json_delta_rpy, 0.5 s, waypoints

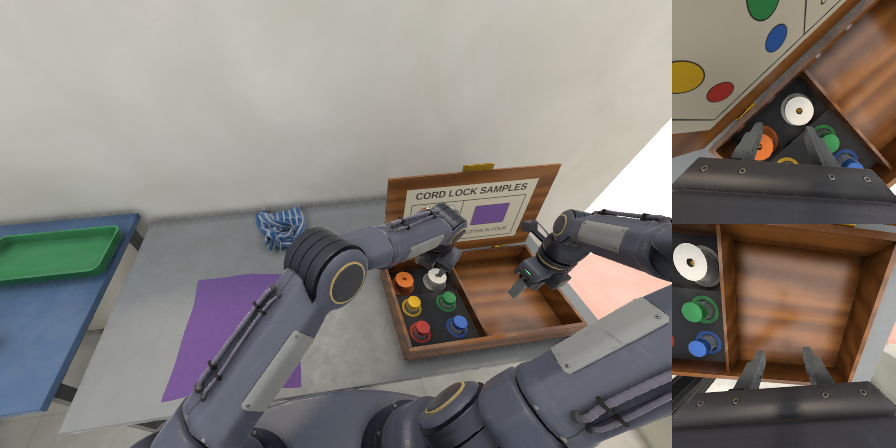R 331 -529 928, 0 0 -100, 19 -98 0, 52. L 443 -330 909, 17 -18 -97, -74 -67 -1, 58. Base. Head -8 47. Camera 51 -15 1544, 67 -9 -73, -14 -99 0

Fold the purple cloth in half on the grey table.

{"right": {"position": {"x": 17.9, "y": 197.9, "z": -12.5}, "rotation": {"roll": 0.2, "pitch": 0.1, "yaw": 26.8}}, "left": {"position": {"x": -14.6, "y": 198.6, "z": -3.4}, "rotation": {"roll": 3.7, "pitch": 1.9, "yaw": -13.2}, "grip": 0.47}, "base": {"forward": -0.2, "left": -0.1, "turn_left": 0.0}, "head": {"pan": -0.1, "tilt": 0.0}}
